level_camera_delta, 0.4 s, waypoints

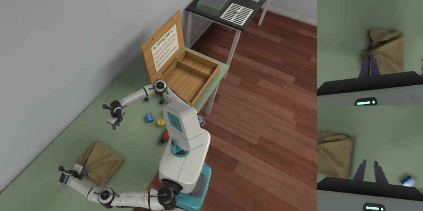R -299 1478 868, -14 99 2, 53 6 84, 30. L -490 1589 579, 15 87 46, 39 -48 78, 5. Base. Camera 1621, 0 81 58, 100 0 0

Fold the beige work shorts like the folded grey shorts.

L500500500500500500523 B500500500
